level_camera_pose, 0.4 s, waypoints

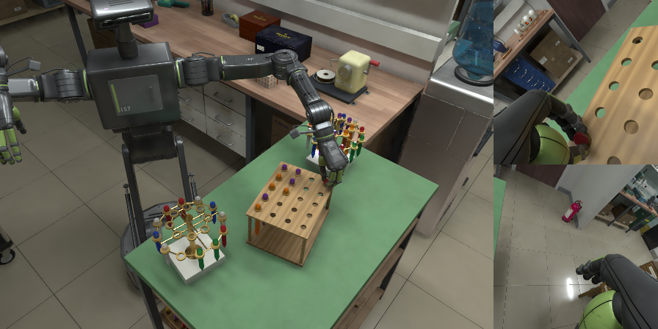R -593 653 776, 0 100 1, 25 1 -97, 96, tips 15 -12 123, 21 106 124, 4 106 125, -13 107 122, -28 104 102. L 261 898 884, 0 100 -1, -50 1 87, 10, tips 14 -34 125, 24 -59 126, 6 -58 125, -10 -40 64, -21 -39 58. Base. Camera 1067, 0 68 73, 100 0 0
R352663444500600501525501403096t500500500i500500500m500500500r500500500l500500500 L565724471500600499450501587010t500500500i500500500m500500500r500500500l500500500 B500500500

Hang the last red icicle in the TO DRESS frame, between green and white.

R352663444500600500525500403096 L565715471499600499450500587000t501491497i499505498m500503499r500500497l501500498
